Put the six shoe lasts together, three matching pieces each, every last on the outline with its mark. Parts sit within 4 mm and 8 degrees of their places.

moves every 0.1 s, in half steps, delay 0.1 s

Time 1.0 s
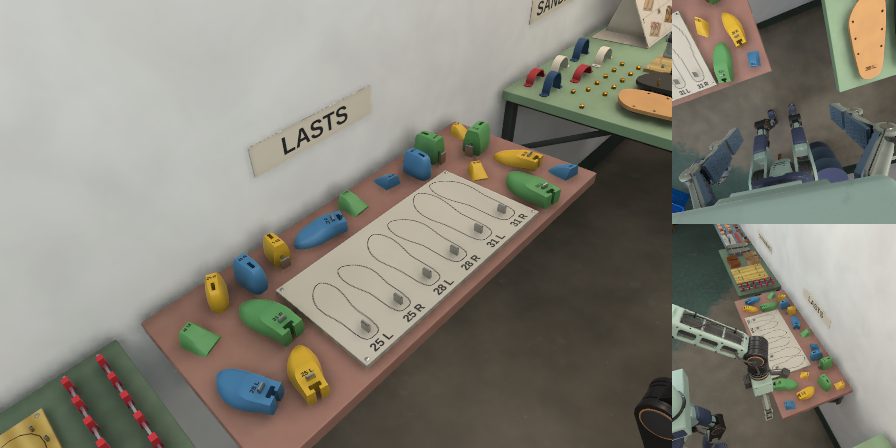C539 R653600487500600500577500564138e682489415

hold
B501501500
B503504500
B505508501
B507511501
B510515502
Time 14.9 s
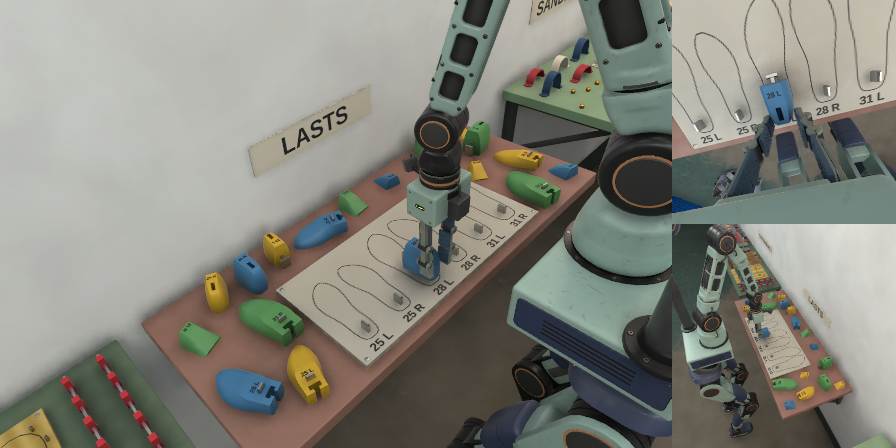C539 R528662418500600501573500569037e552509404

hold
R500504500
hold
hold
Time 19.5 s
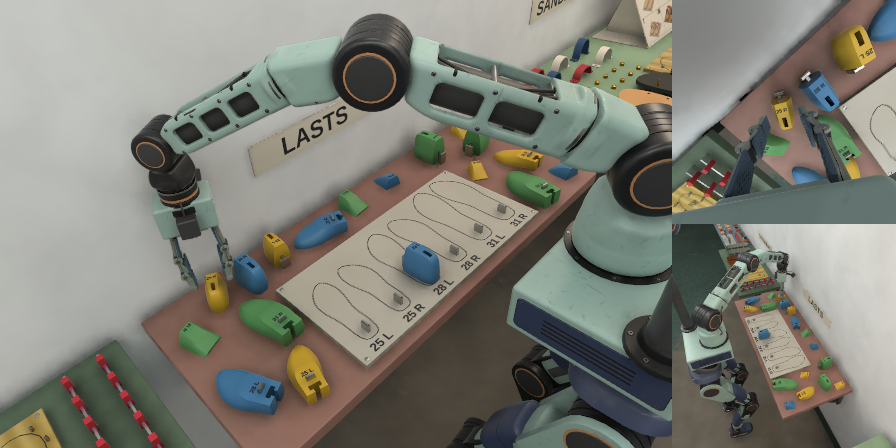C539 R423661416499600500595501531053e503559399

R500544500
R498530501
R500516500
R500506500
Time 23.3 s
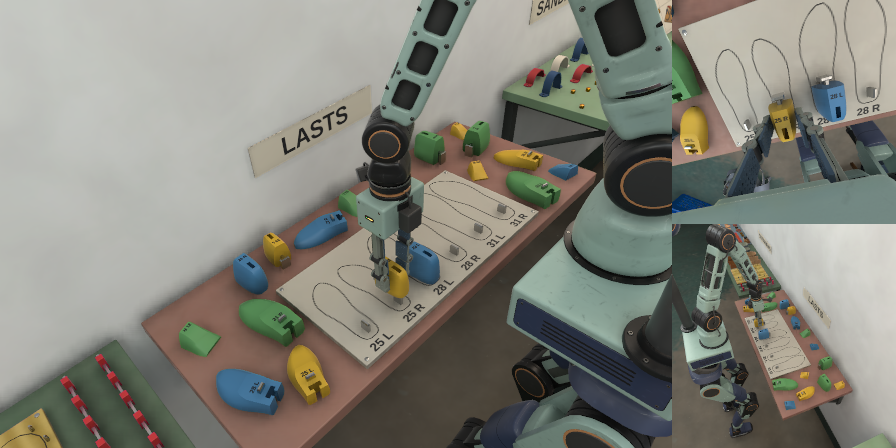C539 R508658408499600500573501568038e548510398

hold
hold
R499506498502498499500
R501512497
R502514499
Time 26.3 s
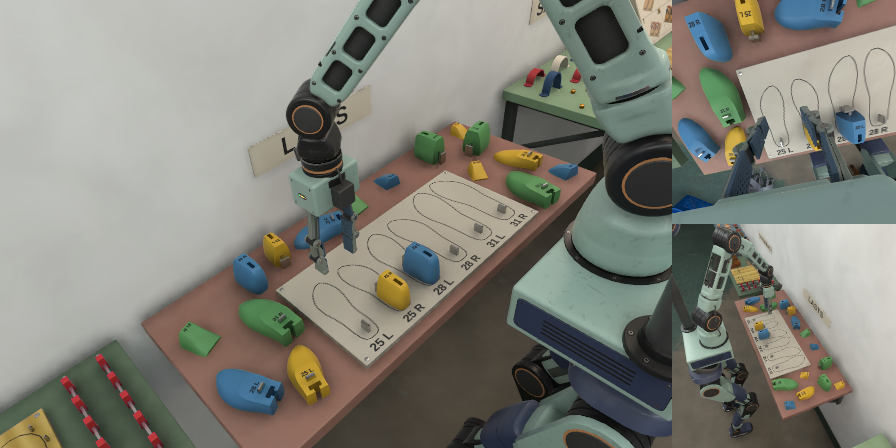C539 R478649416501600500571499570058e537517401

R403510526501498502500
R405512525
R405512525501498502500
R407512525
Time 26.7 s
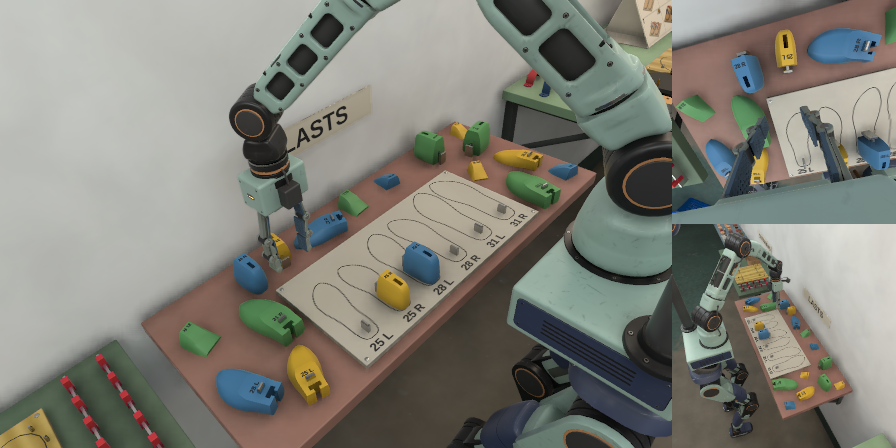C539 R456652422501600500570499571058e524529404

R415512522
R432512518
R448512515
R469510508
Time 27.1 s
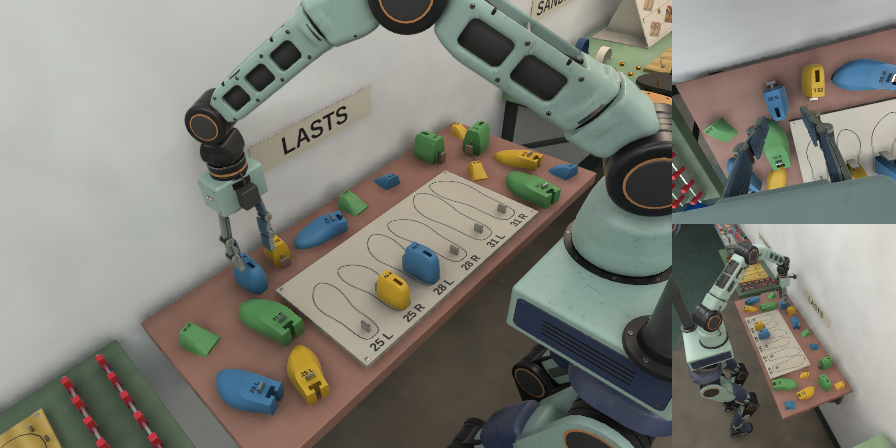C539 R442654425501600500570499571058e516539406

R484508503
R494504502
hold
hold
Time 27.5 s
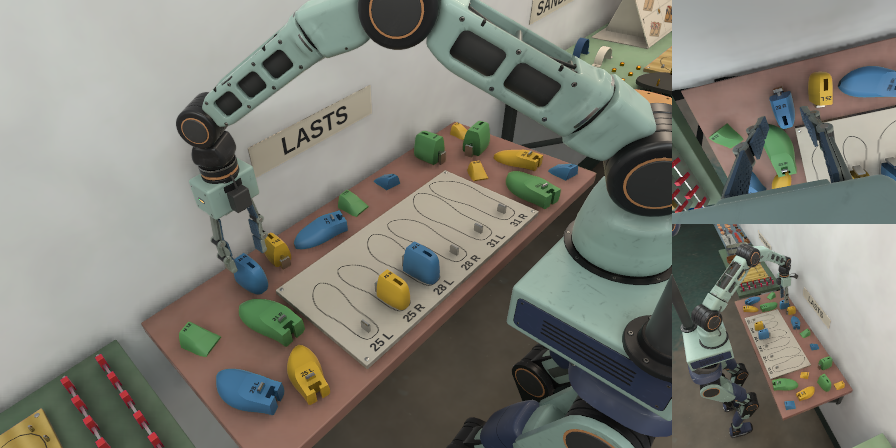C539 R439656426500600501570499571058e513544407

hold
R500512500499498503500
R500528500
R500544500
R500550500
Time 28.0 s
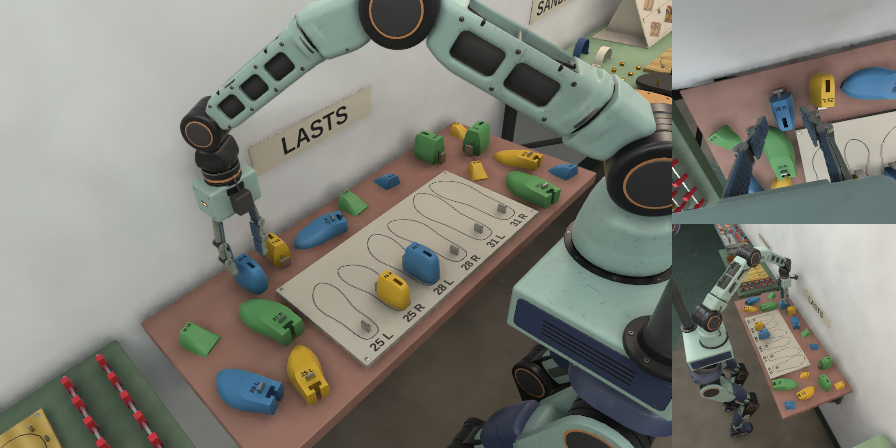C539 R439660426499600500569501572058e512546408

R500544500
R500530500
R500516500
R500506500
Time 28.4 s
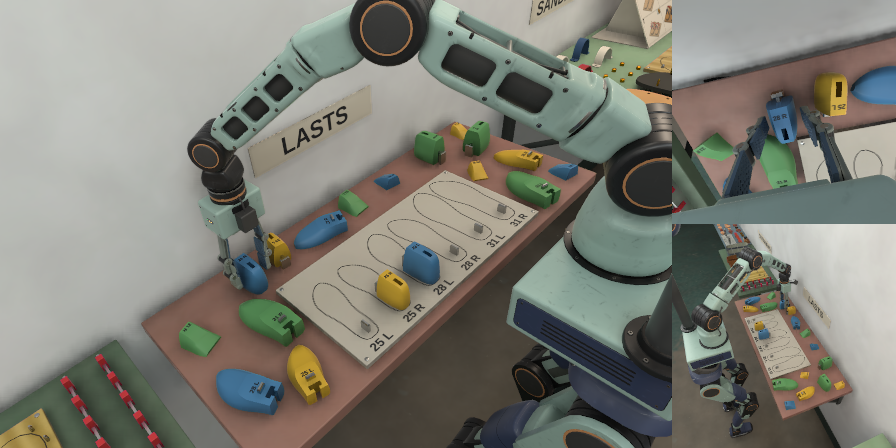C539 R439668426499600500569500572058e510550408

hold
R500500500500500500472
hold
hold
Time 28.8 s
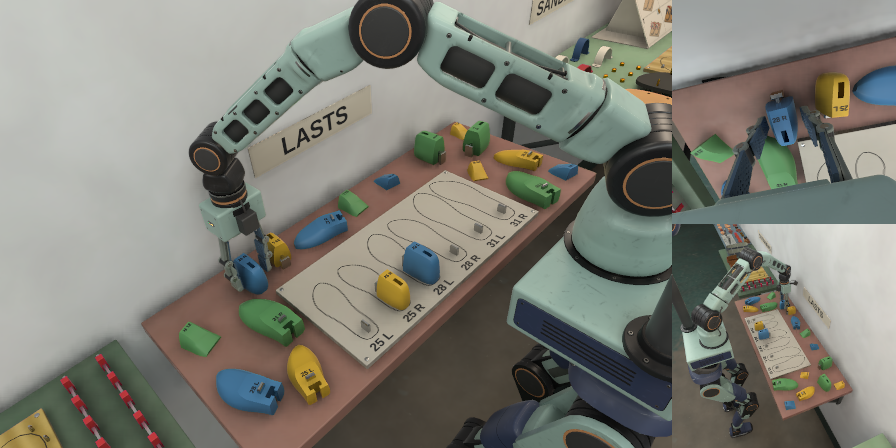C539 R439669426499600500569500572051e510550408

hold
hold
hold
hold
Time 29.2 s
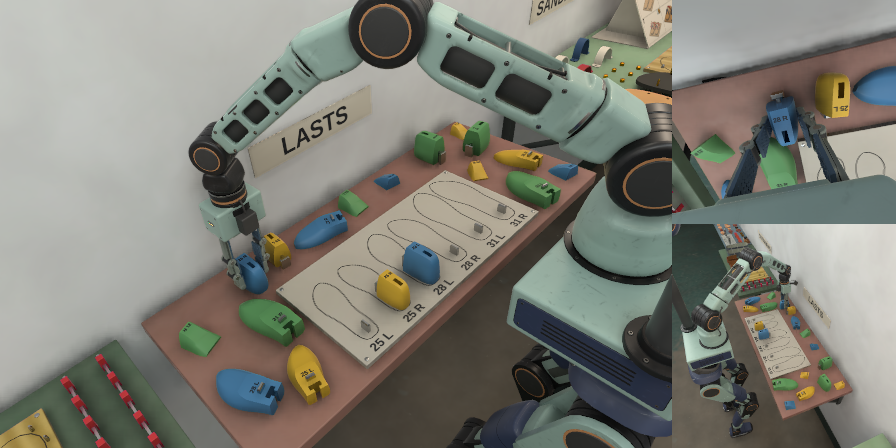C539 R439669426499600500569500572044e510550408

hold
R502490499
R503478501
R509458501
R520444502
R544436504
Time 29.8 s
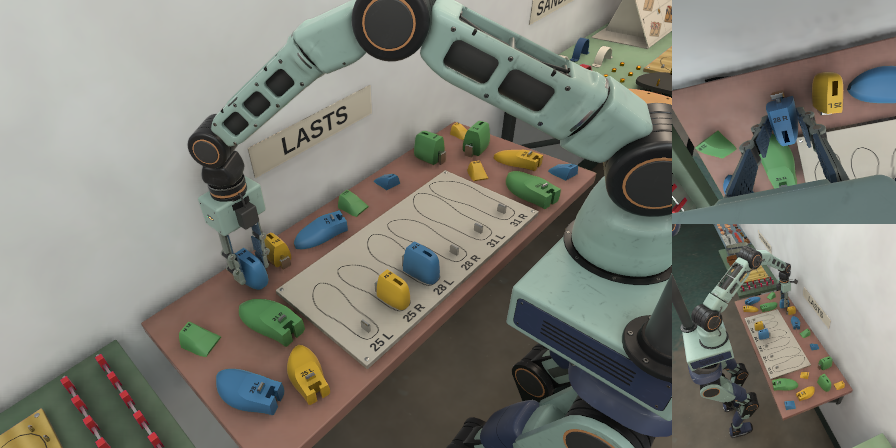C539 R440662426499600500569501572044e513543408

R568440509
R586454511499502498500
R599468511499502498500
R603484512
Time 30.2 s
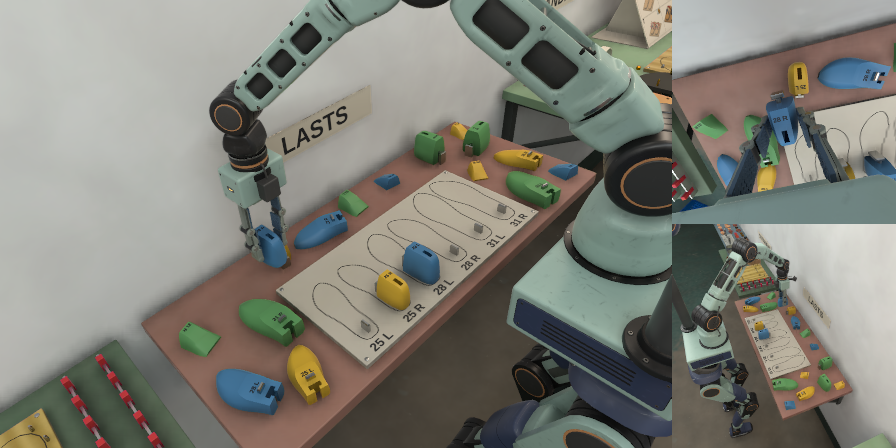C539 R456651429498600500570501571044e527527408

R605490511499502498500
R607494511
R605494511
R604496514499502498500
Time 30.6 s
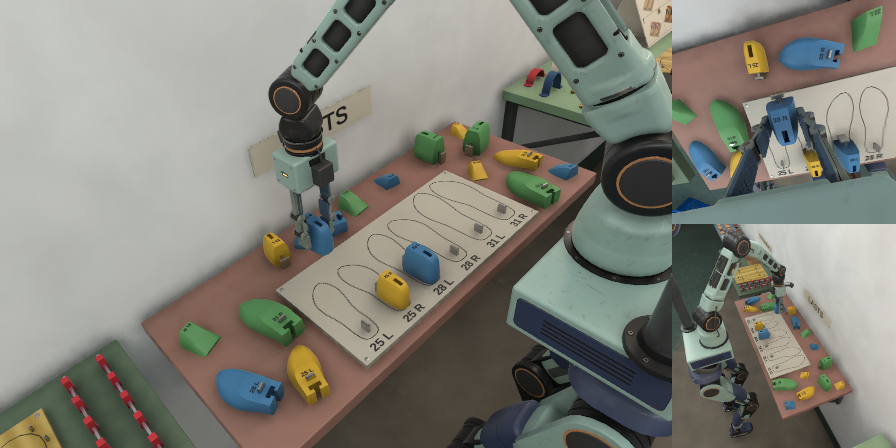C539 R479649431498600500571501571044e541516407

R603496512
R608496513501502496500
R603494512
R603496512499502498500
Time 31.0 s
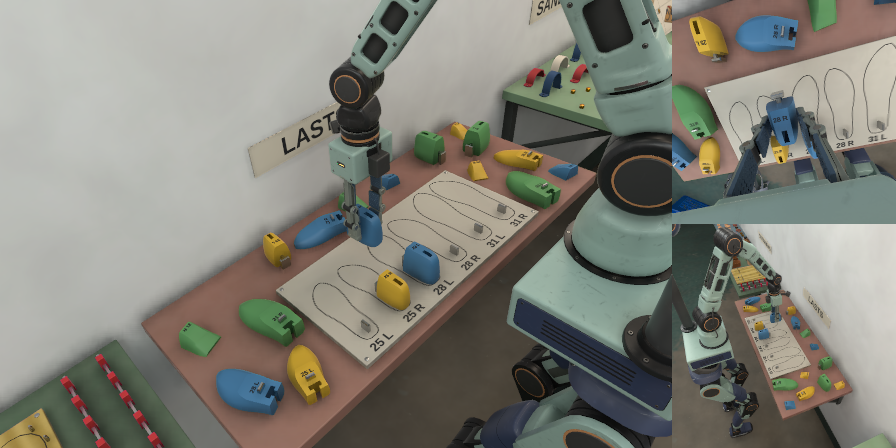C539 R500648434499600500572501570044e550511407

R603498512
R606506513499502498500
R599514513
R582526511
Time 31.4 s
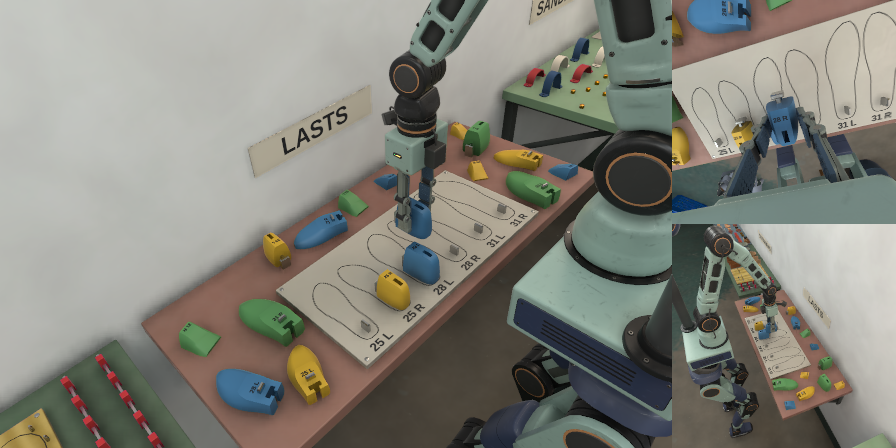C539 R526649437499600500573501569044e564506405

R561534507
R537534504
R518530503
R506520500
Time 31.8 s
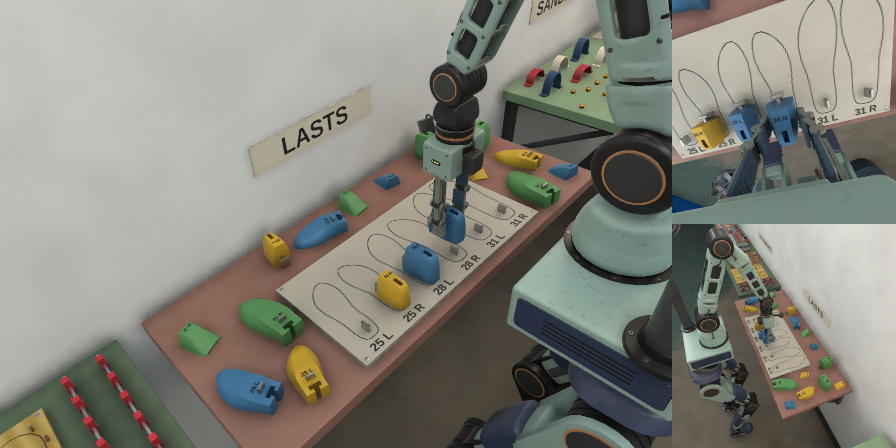C539 R537655438499600500573501569044e564507409

R502512499
R500506500
hold
hold
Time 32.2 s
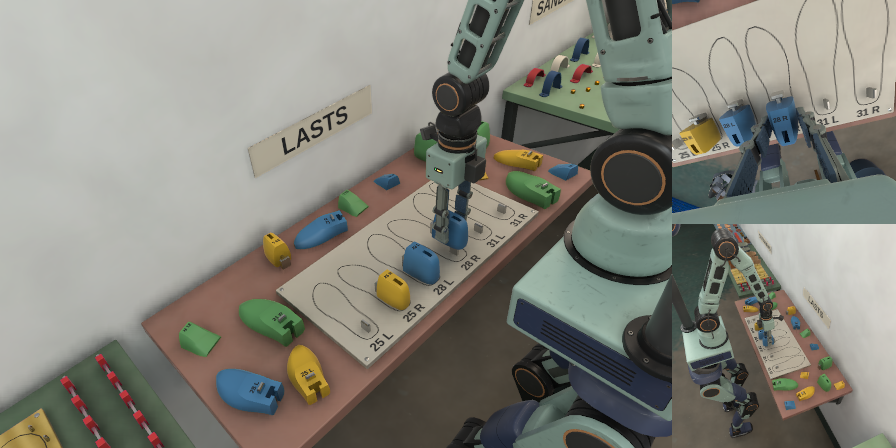C539 R538659438500600500573500569044e562508412

hold
R499504498
R499508498501500502500
R501512497
R500514500
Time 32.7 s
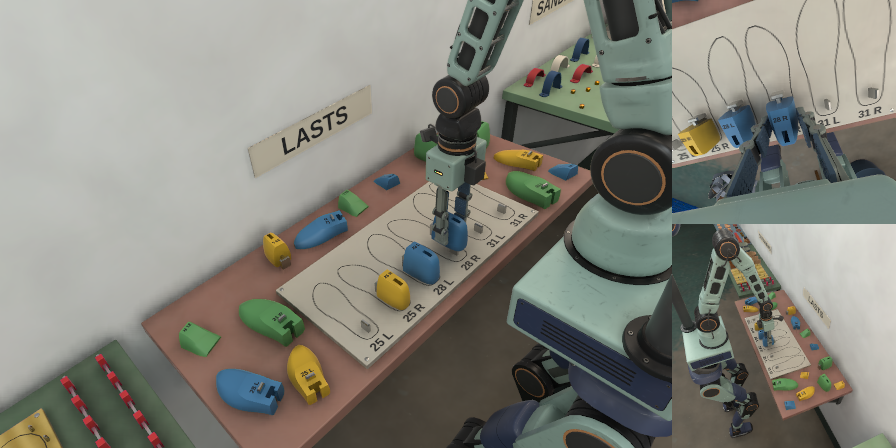C539 R538660438499600500573500569044e561509413

R500516500
R500520500
R500520500
R500518500
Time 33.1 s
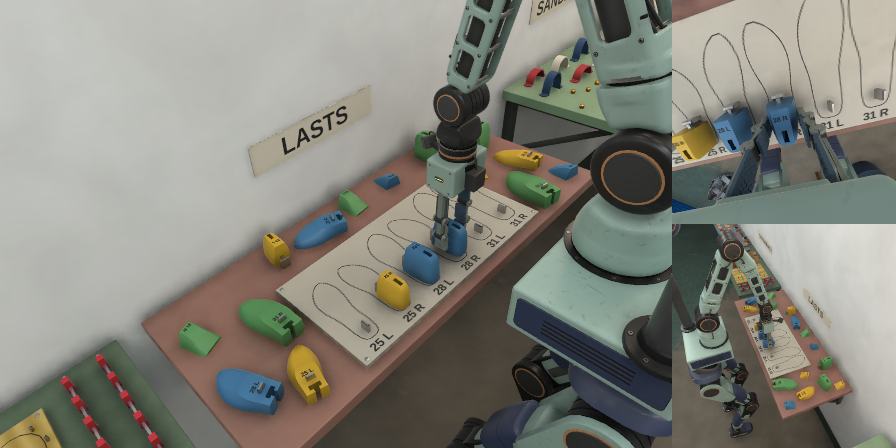C539 R538663438499600500573500569044e559511416

R500510500
R500504500
hold
hold
R500504500500500500512
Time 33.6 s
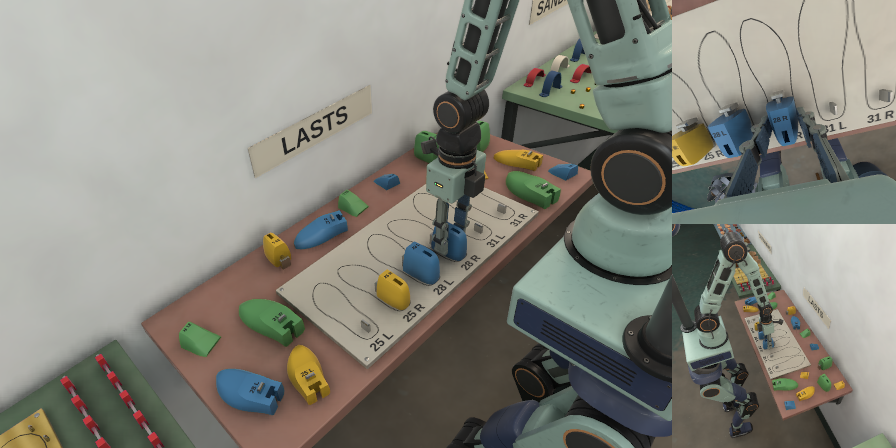C539 R538666438499600500573500569044e557512418

hold
hold
hold
hold
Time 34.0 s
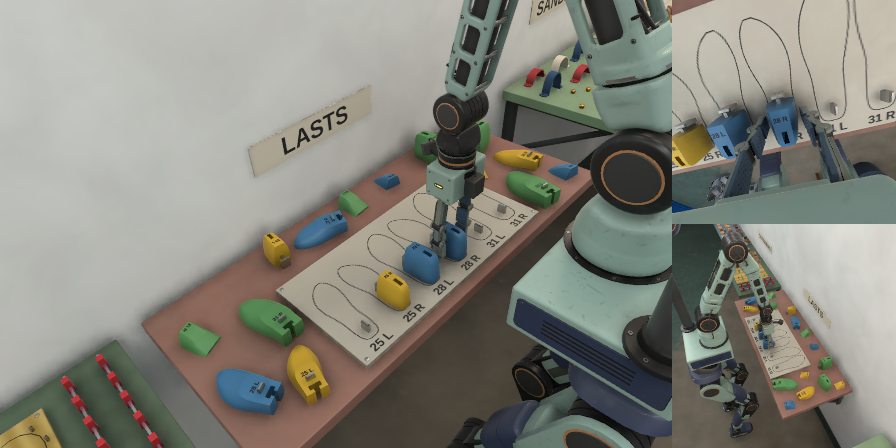C539 R538666438499600500573500569056e557513418

hold
R500484500
R498466501
R489446506500498500500
R475434513500494500472
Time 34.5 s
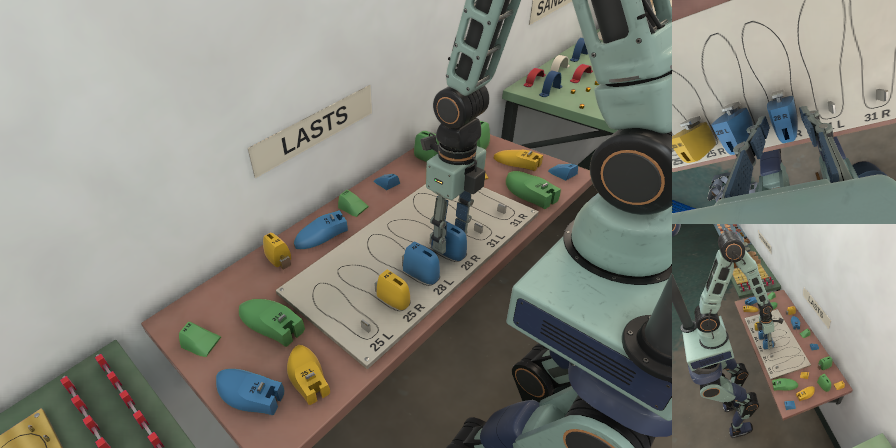C539 R538661438499600500573500569056e561509413

R453438522500484500500
R434454530499470498500
R416476539499450498500
R406492542500436500500
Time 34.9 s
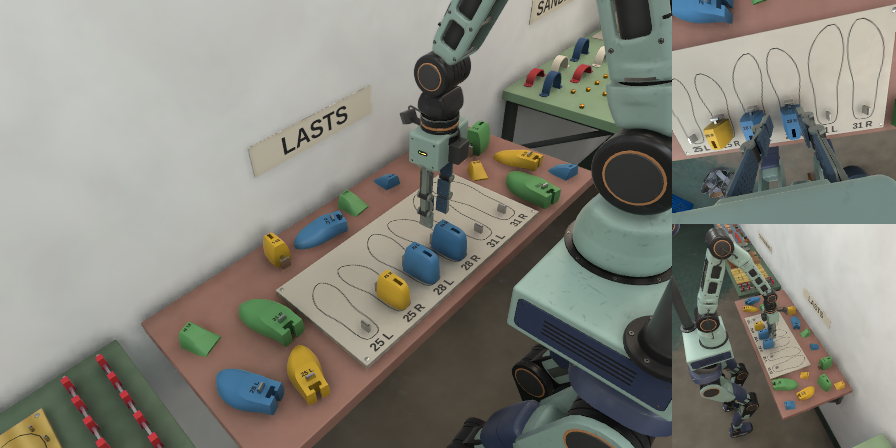C539 R526649444499600500559500581029e562508410

R401504546500428500500
R401510546500428500500
R401512546501428502500
R403514545501428502500
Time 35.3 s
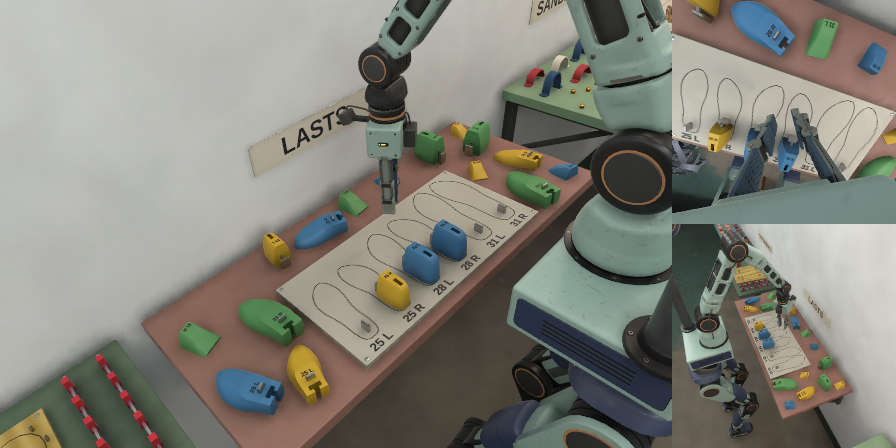C539 R504650453500600500509500600028e552516422

R409522543503438501500
R412528540503448501500
R434532528501468502500
R458534518501488504500
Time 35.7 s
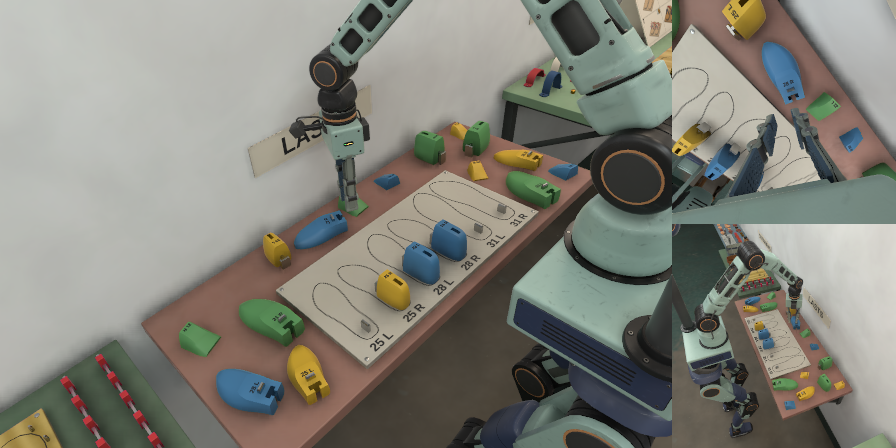C539 R484655462501600500465500594028e542529432

R478528511
R491520505501500502500
hold
hold
